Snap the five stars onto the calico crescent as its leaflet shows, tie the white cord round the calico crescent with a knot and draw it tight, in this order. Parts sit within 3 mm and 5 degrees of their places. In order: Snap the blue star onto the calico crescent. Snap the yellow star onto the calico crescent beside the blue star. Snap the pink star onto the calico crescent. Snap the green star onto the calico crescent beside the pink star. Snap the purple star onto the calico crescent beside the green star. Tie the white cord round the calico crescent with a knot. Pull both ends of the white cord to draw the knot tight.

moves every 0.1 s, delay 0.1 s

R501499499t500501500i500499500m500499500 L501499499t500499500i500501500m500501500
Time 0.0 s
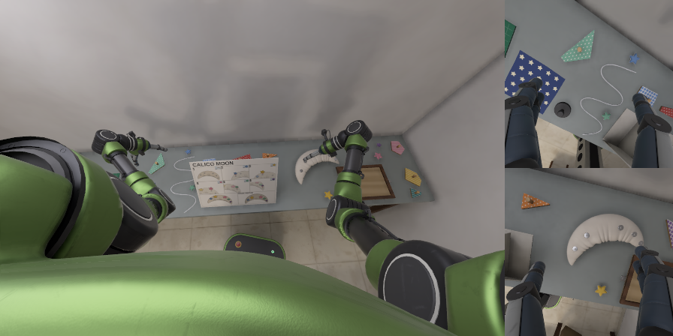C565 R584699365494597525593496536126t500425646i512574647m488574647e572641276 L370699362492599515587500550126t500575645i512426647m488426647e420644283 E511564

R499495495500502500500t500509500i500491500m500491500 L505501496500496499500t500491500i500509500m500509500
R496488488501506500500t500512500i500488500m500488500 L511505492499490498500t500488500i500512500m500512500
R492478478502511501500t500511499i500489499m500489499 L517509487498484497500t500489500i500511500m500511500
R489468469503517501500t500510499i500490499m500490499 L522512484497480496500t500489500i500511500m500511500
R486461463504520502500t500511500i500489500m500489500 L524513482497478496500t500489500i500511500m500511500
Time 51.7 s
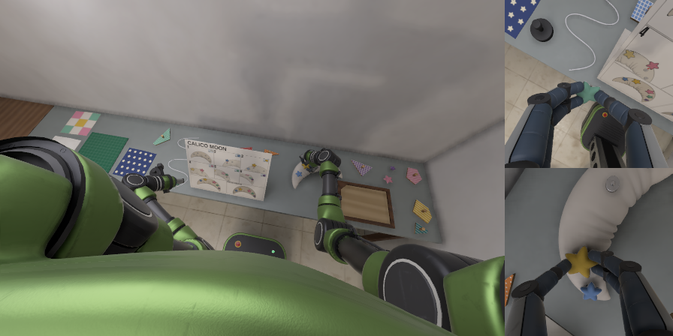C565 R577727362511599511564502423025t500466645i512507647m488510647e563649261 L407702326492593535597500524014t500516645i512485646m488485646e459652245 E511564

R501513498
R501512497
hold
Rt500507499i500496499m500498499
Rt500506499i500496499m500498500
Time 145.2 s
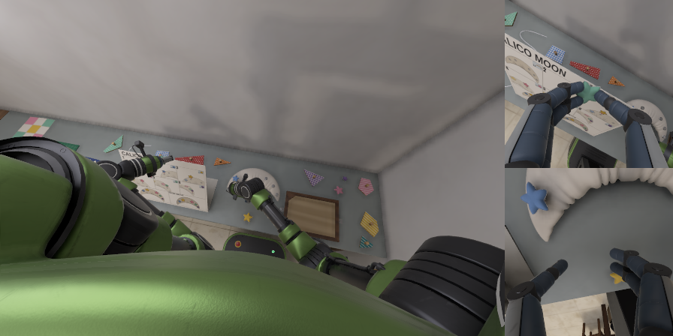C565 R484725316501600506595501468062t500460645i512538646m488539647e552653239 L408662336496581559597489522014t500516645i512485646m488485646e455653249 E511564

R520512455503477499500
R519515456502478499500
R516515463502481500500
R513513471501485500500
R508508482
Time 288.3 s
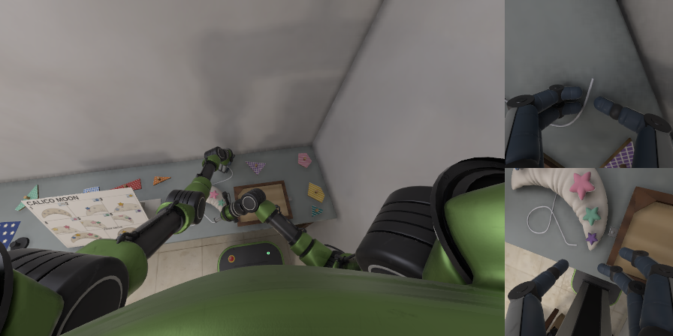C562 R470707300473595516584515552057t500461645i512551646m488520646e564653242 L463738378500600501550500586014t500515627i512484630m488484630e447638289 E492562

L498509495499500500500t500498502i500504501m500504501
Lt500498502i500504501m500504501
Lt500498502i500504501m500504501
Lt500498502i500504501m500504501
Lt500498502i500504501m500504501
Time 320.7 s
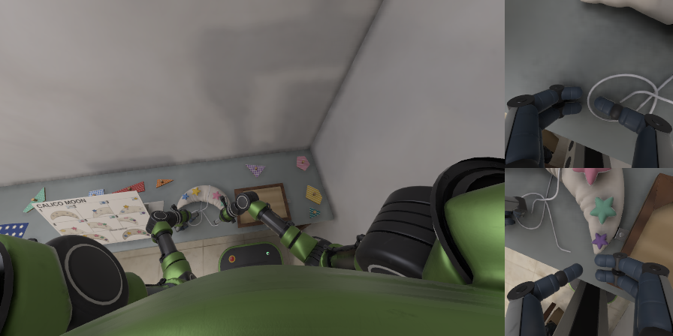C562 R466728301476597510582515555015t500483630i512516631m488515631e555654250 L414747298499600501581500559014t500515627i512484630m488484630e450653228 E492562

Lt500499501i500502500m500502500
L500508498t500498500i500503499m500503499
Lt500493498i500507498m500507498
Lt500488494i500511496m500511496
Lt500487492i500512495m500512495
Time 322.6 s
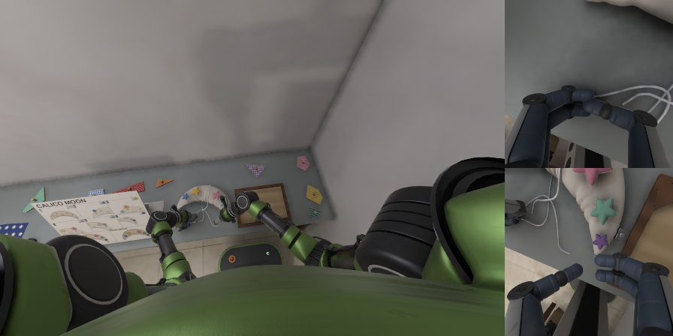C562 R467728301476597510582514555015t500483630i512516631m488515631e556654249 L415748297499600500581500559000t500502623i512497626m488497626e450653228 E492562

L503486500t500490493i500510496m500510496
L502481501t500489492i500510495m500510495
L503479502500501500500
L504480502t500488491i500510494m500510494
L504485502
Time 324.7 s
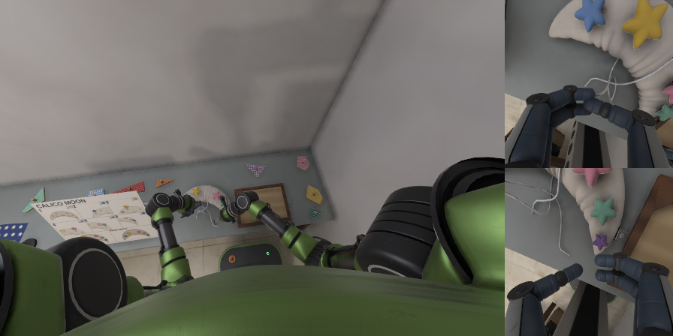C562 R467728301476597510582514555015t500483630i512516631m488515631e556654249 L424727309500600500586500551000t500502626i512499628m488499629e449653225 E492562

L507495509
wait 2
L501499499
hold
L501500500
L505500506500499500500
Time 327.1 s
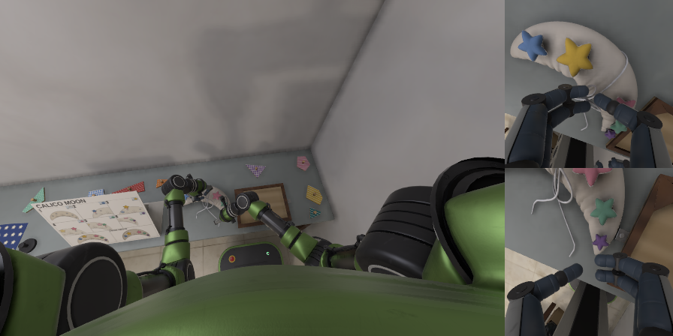C562 R467728301476597510582515555015t500483630i512516631m488515631e556654249 L434727328500600500584500553009t500518637i512488636m488494635e443654237 E492562

Lt500511506i500480504m500494505
Li500482504m500494505
Li500487503m500494505
Li500491503m500494505
Li500492502
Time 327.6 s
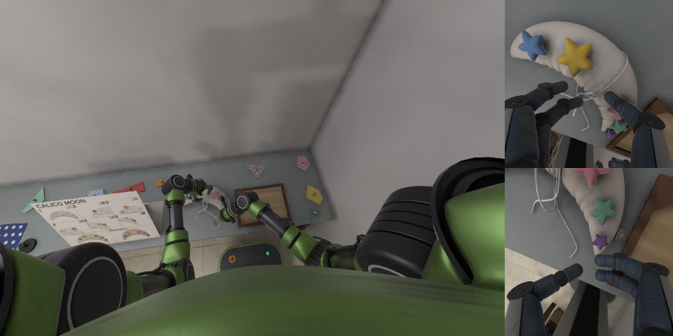C562 R467728301476597510582515555015t500483630i512516631m488515631e556654249 L434727328500600500585500553042t500532645i512461644m488484644e443654237 E492562

hold
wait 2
Li500499500
Rt500497503i500495502m500496502
Rt500503507i500495504m500495504
Rt500503507i500496504m500496504
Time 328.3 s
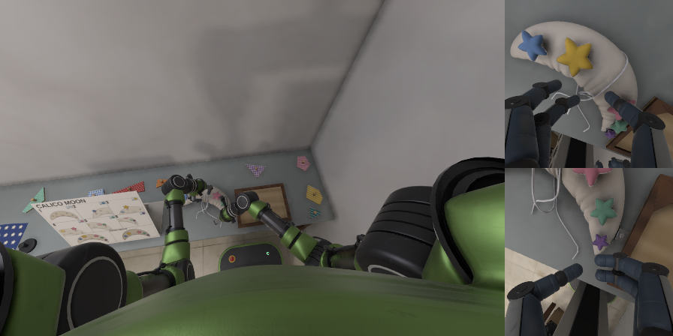C562 R467728301476597510582515555015t500483630i512515631m488515631e556654249 L434727328500600500585500553048t500532645i512453646m488480647e443654237 E492562

Rt500501507i500500505m500500505
Rt500494507i500503505m500503505
Rt500491507i500504505m500505505
Rt500492506i500505505m500505505
Rt500495503i500505505m500506505
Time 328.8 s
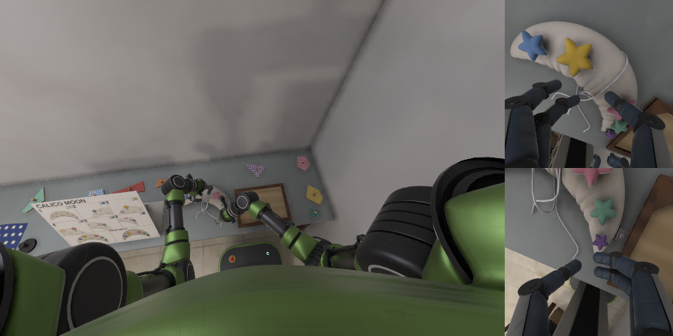C562 R467728301476597510582515555018t500479642i512515639m488515639e556654249 L434727328500600500585500553048t500532645i512453646m488480647e443654237 E492562

Ri500506504m500506504
Ri500506504m500506504
hold
Rm500503502
hold
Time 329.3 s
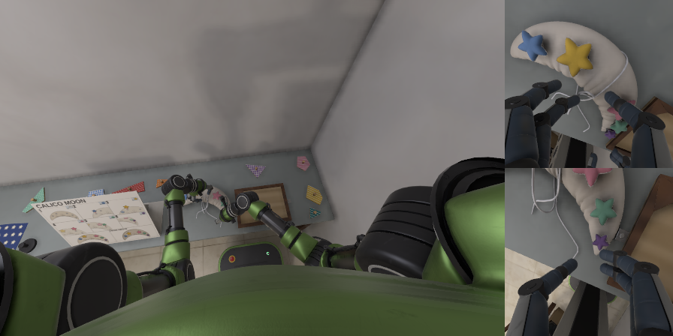C562 R467728301476597510582515555033t500474645i512524646m488524646e556654249 L434727328500600500585500553048t500532645i512453646m488480647e443654237 E492562

hold
R493500500505500502500
R484500500510500504500
R476500500515500505500
R471500501518501506500
R468500501520501507500
R467499502521501507500
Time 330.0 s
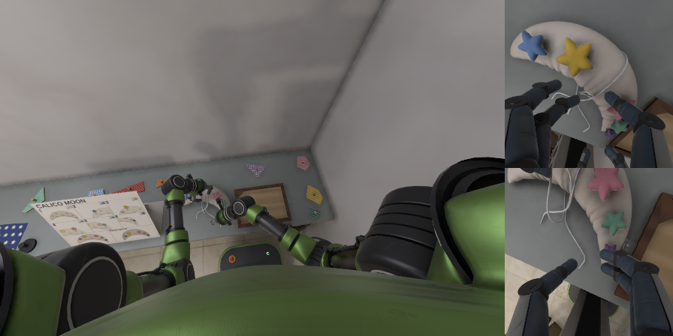C562 R460728302472593523582510557033t500474645i512524646m488525647e556654249 L434727328500600500585500553048t500532645i512453646m488480647e443654237 E492562

R467499502521501507500
R467499502520501507500
R469500502518500507500
R471501502515500506500
R476503503510500504500
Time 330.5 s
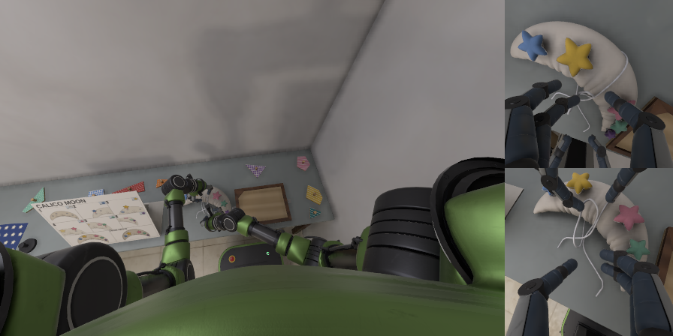C562 R446728304465580548582502557033t500474645i512524646m488525647e553654251 L434727328500600500585500553048t500532645i512453646m488480647e443654237 E492562

R480504504
R488503503
hold
hold
hold
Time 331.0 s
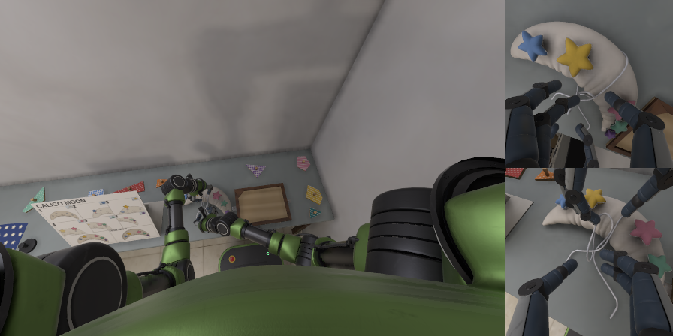C562 R439729305462575555582499557033t500474645i512524646m488525647e548654254 L435727328500600500585500553048t500532645i512453646m488480647e443654237 E492562

hold
R498503502
R496508506
R494511508
R494513509
R494512509
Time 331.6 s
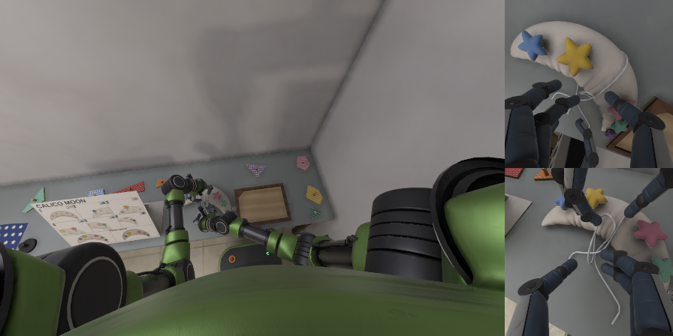C562 R438731307462575555582500557033t500474645i512524646m488525647e545653255 L435727328500600500585500553048t500532645i512453646m488480647e443654237 E492562

R495511508
R497507505
hold
hold
hold
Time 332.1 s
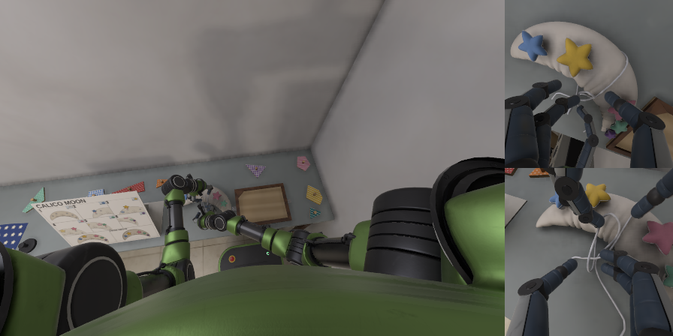C562 R436735310462575555582500557033t500474645i512524646m488525647e541653257 L435727328500600500585500553048t500532645i512453646m488480647e443654237 E492562

Rt500509500i500491500m500492500
Rt500517499i500488500m500488500
Rt500517499i500488500m500487500
Rt500512499i500488499m500487499
hold
hold
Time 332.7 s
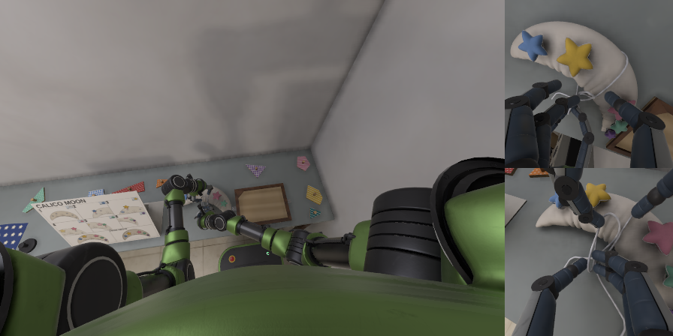C562 R436735310462575555582500557003t500492645i512511646m488511647e540653257 L435727328500600500585500553048t500532645i512453646m488480647e443654237 E492562

hold
hold
hold
R507500499501498501500 L496492498500502500500t500506490i500509492m500484488
R514500498501497501500 L491486496500504500500t500501485i500512488m500488484
R521500498500496500500 L486485491500510500500t500499486i500514486m500491486
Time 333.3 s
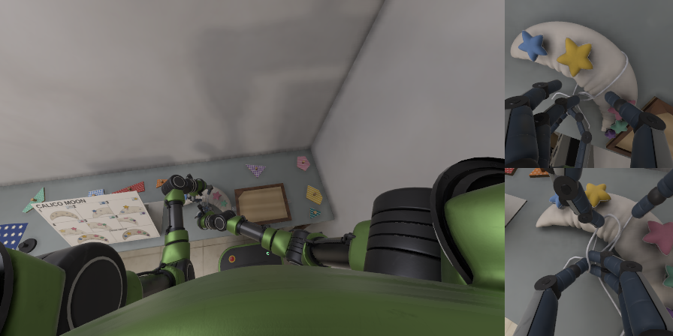C562 R436735310462575555582500557000t500494644i512506646m488506646e541653257 L434726328500600500585500553049t500533643i512456645m488478645e443654237 E492562

R523499498500496500500 L483489486500515500500t500493492i500511491m500502493
R524499498500495500500 L482496482500519500500t500490497i500511495m500508497
R523500498500495500500 L482502479500521500500t500488499i500510498m500513499
R522500498500495500500 L484507478500522500500i500509500m500508500
R520500498500496500500 L486510477500522500500t500495498i500505499m500504499
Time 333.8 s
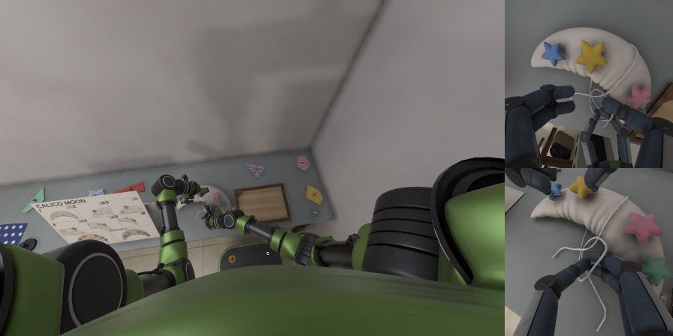C562 R444735309458574552578500563000t500494644i512506646m488506646e548654254 L427723323500600500594500535030t500524629i512475631m488477630e443654237 E492562

R514500498 L489514477499522500500t500498500i500503500m500503500
L492519477499520500500t500498499i500502499m500502499
L497524478499517500500t500492496i500507497m500507497
L502527481500514500500t500499500i500501500m500501500
L505526484500510501500t500495498i500505499m500505499
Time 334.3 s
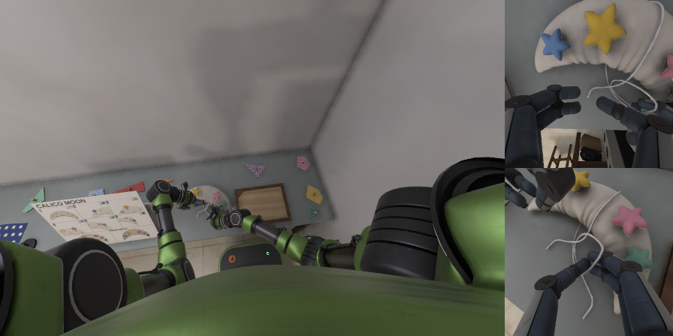C562 R449735309457575551576500565000t500494644i512506646m488506646e552654252 L423729314500600500600500506016t500517627i512482629m488484629e443654237 E492562

L506522487500508501500t500502503i500500502m500498502
L504514491t500499500i500502500m500501500
Lt500503502i500499501m500498501
L501502498
Lt500502502
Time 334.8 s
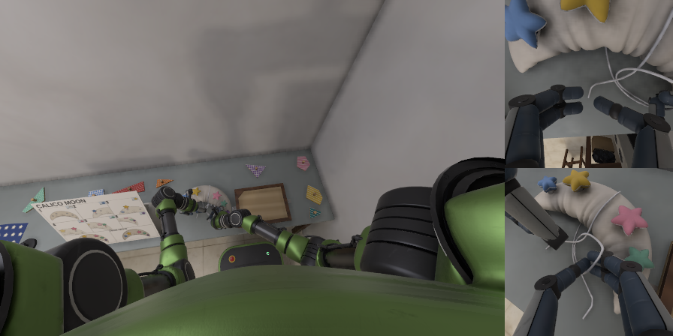C562 R449735309457575551576500565000t500494644i512506646m488506646e552654252 L424738309500600500600500496013t500515628i512485630m488486630e443654236 E492562

Lt500501501m500499501
hold
R503498499 L501502500500503500500
R506497498 L502507499500509500500
R507497498 L503513500500515500500
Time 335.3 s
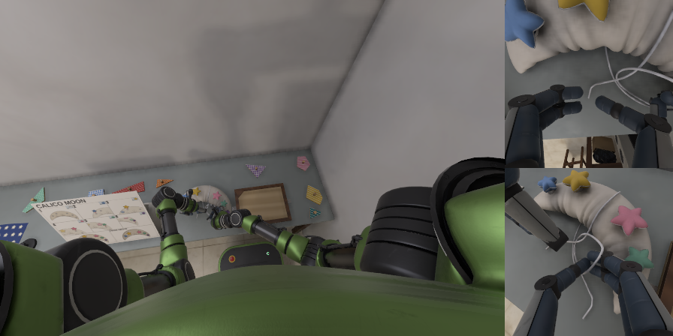C562 R450735309457575551576500565000t500494644i512506646m488506646e552654252 L425738309500600500600500494016t500517629i512484630m488484631e443654237 E492562

L504517499500518500500
R503498499 L504518499500516500500
L503518499500511500500
R501499499 L502517499
L500516499
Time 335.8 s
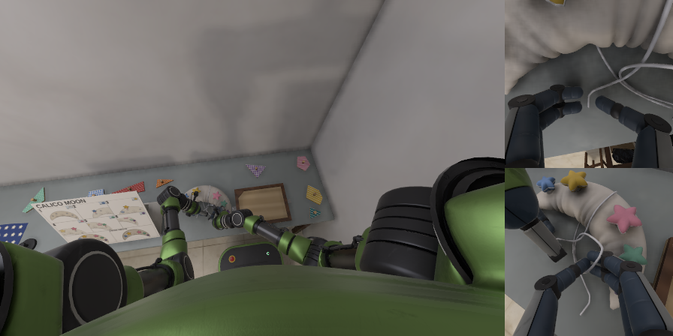C562 R451735308457575551576500565000t500494644i512506646m488506646e554654251 L426745309500600500597500474016t500517629i512484630m488484631e441654241 E492562

L500513499
hold
Lt500501502
Lt500501501i500501500m500501500
Lt500499501i500502500m500503500
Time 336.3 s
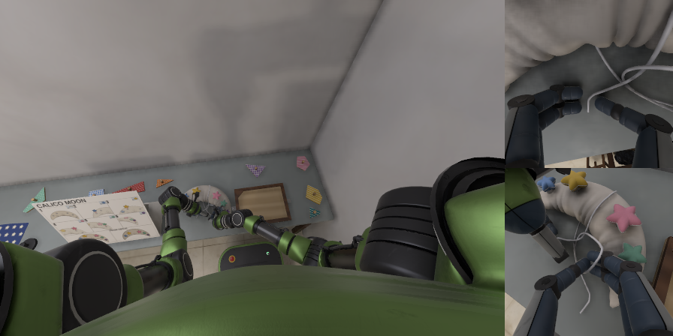C562 R451735309457574551576500565000t500494644i512506646m488506646e553654252 L425747310500600500596500473015t500516627i512484630m488484630e439654244 E492562

Lt500497500i500504499m500504499
Lt500495499i500505499m500505499
Lm500503499
Lt500499501i500502501m500501501
R499500501 Lt500501503i500499502m500499502
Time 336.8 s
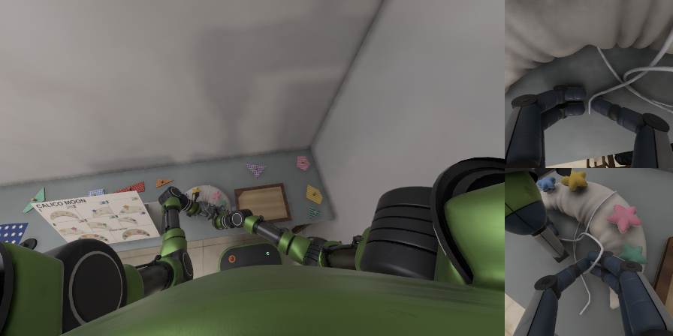C562 R451735309457574551576500565000t500494644i512506646m488506646e554654251 L425748310500600500596500473005t500511625i512489627m488489627e440654244 E492562

Lt500502503i500498502m500498502
Lt500503503i500497502m500497502
Lt500504504
Li500497503m500497503
Lt500505504
Lt500504503i500499502m500499502
Lt500498500i500503500m500504500
Lt500492496i500508498m500508498
Lt500487492i500511495m500511495
Li500510496m500510496
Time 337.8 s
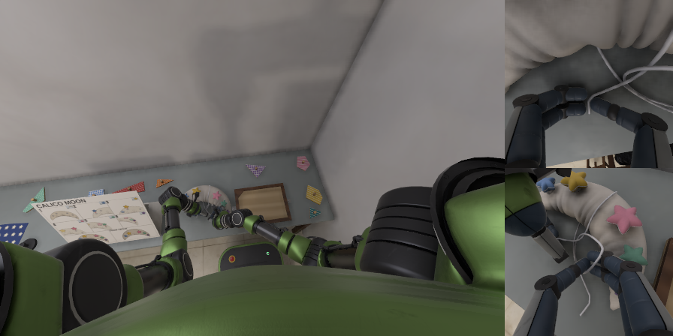C562 R451735309457574551576500565000t500494644i512506646m488506646e553654252 L425748310499600501596501473000t500509624i512491627m488491627e440654244 E492562

Lt500492496i500508498m500508498
R501499499 Li500508499
Lt500492497
Lt500491496i500509498m500507498
Lt500491495i500510497m500508497
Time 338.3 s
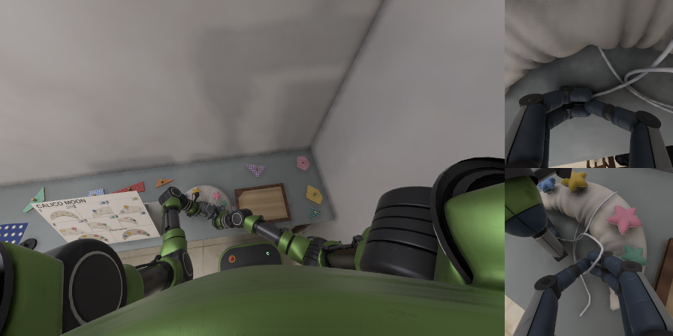C562 R451735309457575551576500565000t500494644i512506646m488506646e554654251 L425748310499600501596501473000t500504623i512495626m488497625e440654244 E492562

Lt500490494
Li500511496m500509496
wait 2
L502500498
L502494497t500489493
L500490497499498500500i500511495
L497486496500496500500t500488492i500512494m500510495
L493486496500493500500
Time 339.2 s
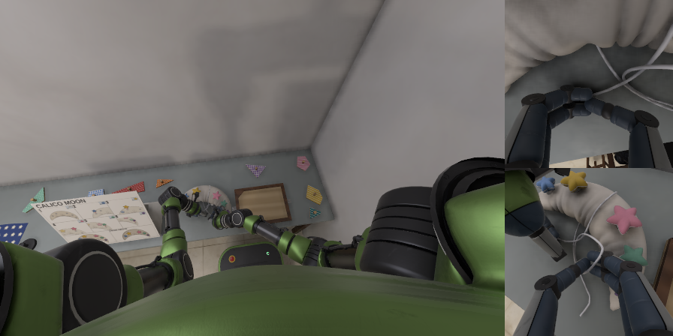C562 R451735309457575551576500565000t500494644i512506646m488506646e554654251 L426747309500600500596500473000t500504625i512495628m488498627e441654242 E492562

L492488495500492500500m500510494
L493492497t500487491i500513493
Lt500487490m500510493
hold
Lm500511493
